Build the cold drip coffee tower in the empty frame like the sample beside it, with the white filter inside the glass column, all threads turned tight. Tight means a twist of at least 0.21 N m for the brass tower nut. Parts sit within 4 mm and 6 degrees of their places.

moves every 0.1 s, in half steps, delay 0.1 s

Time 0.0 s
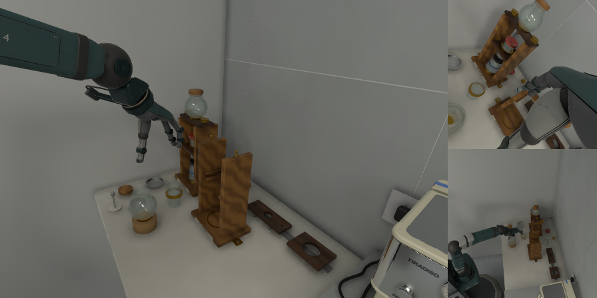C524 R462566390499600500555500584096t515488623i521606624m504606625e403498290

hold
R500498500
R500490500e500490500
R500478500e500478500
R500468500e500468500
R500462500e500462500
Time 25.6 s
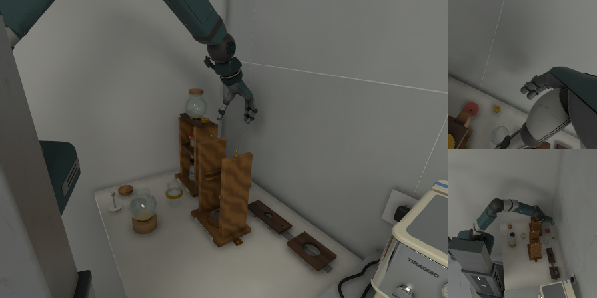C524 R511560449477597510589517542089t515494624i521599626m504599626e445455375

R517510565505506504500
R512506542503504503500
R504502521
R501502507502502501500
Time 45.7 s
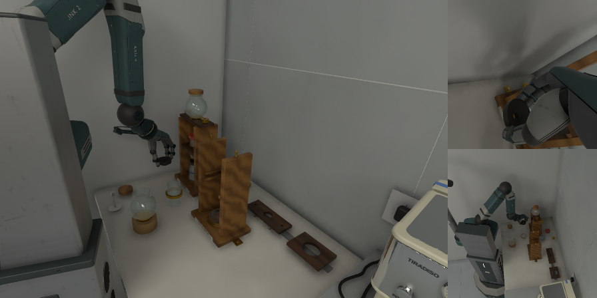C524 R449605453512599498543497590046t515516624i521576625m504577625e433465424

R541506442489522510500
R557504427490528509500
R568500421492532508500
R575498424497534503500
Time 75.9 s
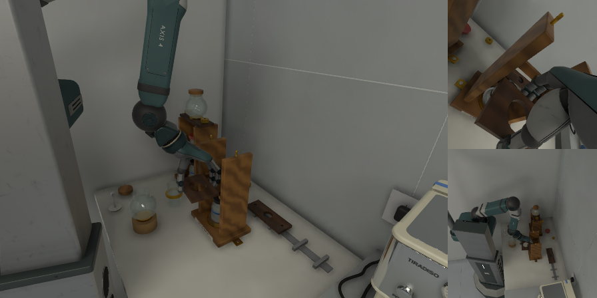C524 R485594396503599490592501540076t514499625i521589625m504592625e468454389

R505502502496494498500
R504504502495492498500
R504506502495492498500
R505506502496494500500
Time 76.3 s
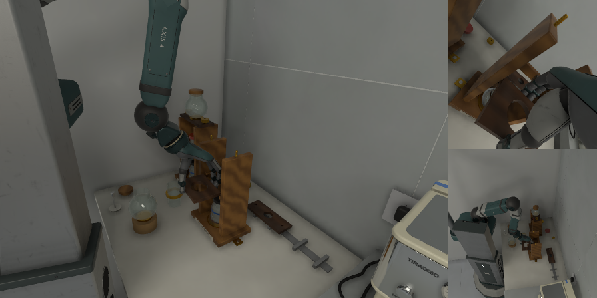C524 R487595397505599488590501544076t514499625i521589625m504592625e469455389

R507504503
R509500504500498500500
R510500507
R510500507
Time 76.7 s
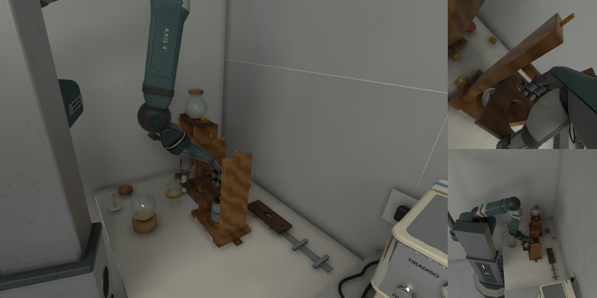C524 R488596397505599486589501546076t514499625i521589625m504592625e469455390

R510500507
R510498507
R510500507
R510500507501498498500
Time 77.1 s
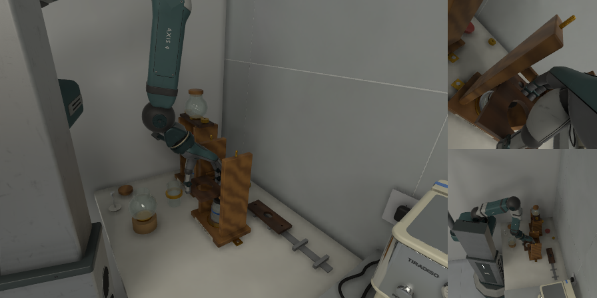C524 R490596399505599487589501546076t514499625i521589625m504592625e469455390

R510500507
R510500507
R508500506
R508500506
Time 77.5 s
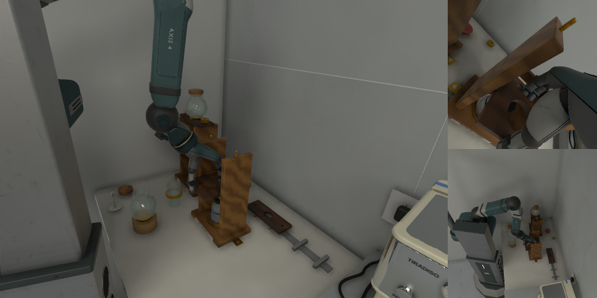C524 R492596400506599487588501547076t514499625i521589625m504592625e469455391

R510498507
R510498507
R508500506
R505500504
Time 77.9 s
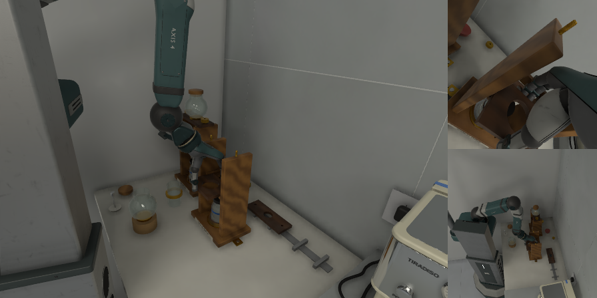C524 R495596401506599487588501547076t514499625i521589625m504592625e468455391

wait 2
Rt501511501i500492500m501497500
Rt500505500i500496500m500498500
Rt500499500i500501500m500501500
Rt500498500i500503500m500503500
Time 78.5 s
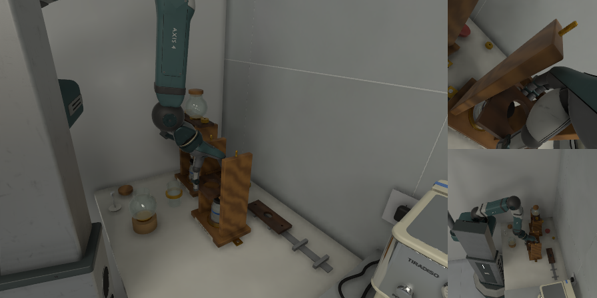C524 R495596402506599487588501547078t514498624i521590625m504592625e468455391

Rt500496500i500505500m500505500
R500500500t500494500i500511500m500507500
Rt500496500i500508500
Rt501500500
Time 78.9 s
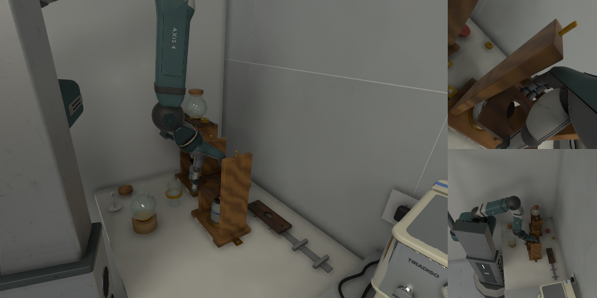C524 R495596402506599487588501547091t514492624i521598625m504598625e468455391

hold
R500498500502500496500
R498496499501500492500
R497496497503500488500
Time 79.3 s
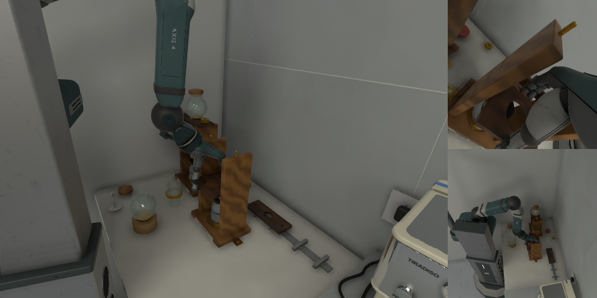C524 R495595402509599488588498547091t515494624i521600625m504600625e469455391

R497494497505500485500
R497492497505500483500
R497492497506500481500
R499492497506502481500
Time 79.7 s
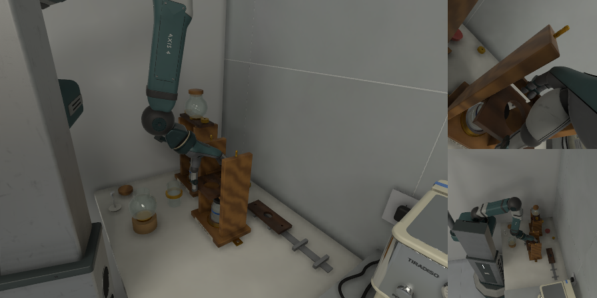C524 R495594401520598492587486547091t515494624i521600625m504600625e470458392

R503492497506502481500
R505494498506500481500
R503494499506500481500
R504494500505500485500
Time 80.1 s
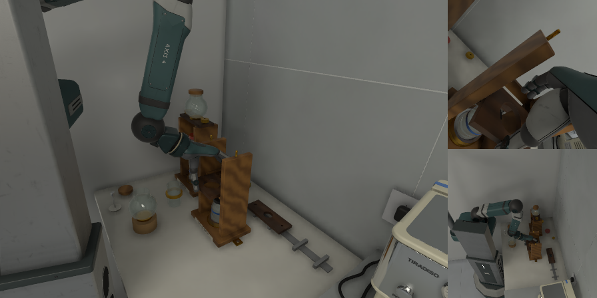C524 R496592401533594496585472545091t515494624i521600625m504600625e473463392

R507496503502500490500
R517498510
R527500518501498498500
R528500521500496500500
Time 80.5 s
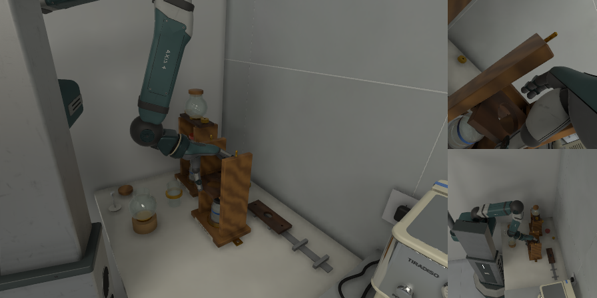C524 R499592402538593497583468545091t515494624i521600625m504600625e473465392

R523500517
R513500510
hold
hold
